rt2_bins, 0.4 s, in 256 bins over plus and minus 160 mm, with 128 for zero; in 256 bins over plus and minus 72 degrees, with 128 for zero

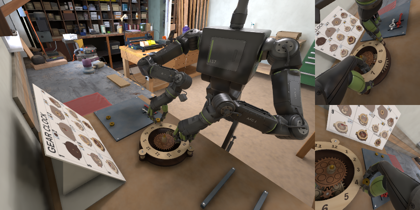R 457 -117 912, 0 0 -100, 73 -69 0, 18, tips 16 30 124, 24 61 125, 6 65 125, -10 43 56, -22 42 51. L 466 46 895, 2 -2 -100, -62 78 -2, 26, tips 15 -27 124, 24 -67 125, 6 -68 125, -10 -43 56, -22 -42 51. Base. Camera 886 252 1362, -63 -55 -54, -67 74 2

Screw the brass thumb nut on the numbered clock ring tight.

0 127 128 128 128 128 139 185 128 123 128 128 133 128 128 132 128 128 128 128 128 128 128 128 128 128 128 128 128 226 128 128 128 128 128 128 128 128 128 128 128 128 128 128 128 128 128 128
